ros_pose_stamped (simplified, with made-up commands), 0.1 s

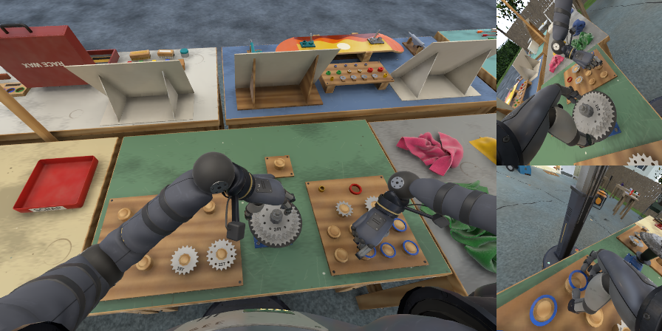R 267 -369 38, -24 -11 -97, -51 86 3, 25, tips 17 20 107, 16 74 108, 7 45 62, -10 43 56, -22 42 51. L 340 -71 200, 1 -1 -100, -14 99 -1, 78, tips 15 0 125, 24 -95 126, 6 -93 125, -10 -40 66, -22 -39 59. Base. Head -5 55. Camera 123 -7 720, 57 -4 -82, -8 -100 0
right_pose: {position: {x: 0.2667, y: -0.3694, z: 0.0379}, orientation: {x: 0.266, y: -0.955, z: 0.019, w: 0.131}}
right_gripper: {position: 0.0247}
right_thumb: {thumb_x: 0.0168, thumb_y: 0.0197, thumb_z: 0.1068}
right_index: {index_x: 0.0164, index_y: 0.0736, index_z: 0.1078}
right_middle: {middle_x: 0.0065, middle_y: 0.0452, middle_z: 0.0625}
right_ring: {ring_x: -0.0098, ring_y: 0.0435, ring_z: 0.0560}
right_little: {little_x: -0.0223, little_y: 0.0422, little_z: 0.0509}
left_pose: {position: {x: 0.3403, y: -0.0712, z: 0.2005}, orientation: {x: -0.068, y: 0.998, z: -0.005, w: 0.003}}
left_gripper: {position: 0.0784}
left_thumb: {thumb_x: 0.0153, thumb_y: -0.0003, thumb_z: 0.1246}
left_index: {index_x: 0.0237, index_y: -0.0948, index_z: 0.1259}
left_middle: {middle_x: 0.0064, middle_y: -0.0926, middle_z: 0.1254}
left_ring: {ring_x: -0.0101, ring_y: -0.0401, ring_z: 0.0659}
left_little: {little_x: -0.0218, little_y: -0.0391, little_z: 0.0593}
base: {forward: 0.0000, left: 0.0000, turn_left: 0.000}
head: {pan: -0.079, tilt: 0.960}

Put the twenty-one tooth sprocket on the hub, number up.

right_pose: {position: {x: 0.2737, y: -0.3458, z: 0.0698}, orientation: {x: 0.263, y: -0.956, z: 0.014, w: 0.129}}
right_gripper: {position: 0.0094}
right_thumb: {thumb_x: 0.0168, thumb_y: 0.0247, thumb_z: 0.1048}
right_index: {index_x: 0.0174, index_y: 0.0676, index_z: 0.1058}
right_middle: {middle_x: 0.0065, middle_y: 0.0452, middle_z: 0.0623}
right_ring: {ring_x: -0.0099, ring_y: 0.0436, ring_z: 0.0557}
right_little: {little_x: -0.0217, little_y: 0.0415, little_z: 0.0516}
left_pose: {position: {x: 0.3238, y: -0.0270, z: 0.1983}, orientation: {x: -0.073, y: 0.997, z: -0.009, w: 0.002}}
left_gripper: {position: 0.0760}
left_thumb: {thumb_x: 0.0152, thumb_y: -0.0013, thumb_z: 0.1246}
left_index: {index_x: 0.0237, index_y: -0.0924, index_z: 0.1259}
left_middle: {middle_x: 0.0064, middle_y: -0.0913, middle_z: 0.1254}
left_ring: {ring_x: -0.0101, ring_y: -0.0401, ring_z: 0.0657}
left_little: {little_x: -0.0215, little_y: -0.0395, little_z: 0.0591}
